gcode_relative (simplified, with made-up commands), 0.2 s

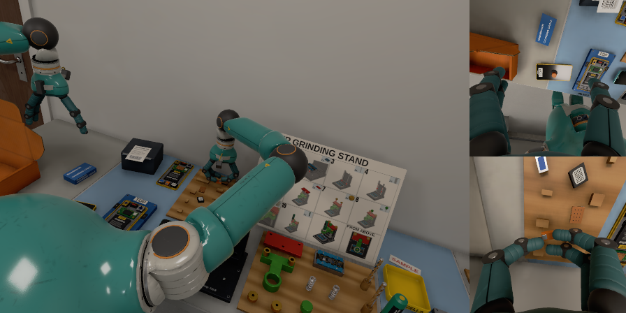R 598 -239 44, 1 0 -100, -3 100 0, 6, tips 0 -14 130, 12 15 131, -12 4 129. L 436 213 243, 0 0 -100, 0 -100 0, 126, tips 0 75 145, 12 -74 147, -12 -74 147. Base. Camera -237 -314 687, 84 4 -54, 14 -98 16

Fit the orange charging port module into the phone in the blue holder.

T1 G91 G1 X-18.3 Y14.4 Z13.9 A0.0 B-0.1 C14.9 S0.0
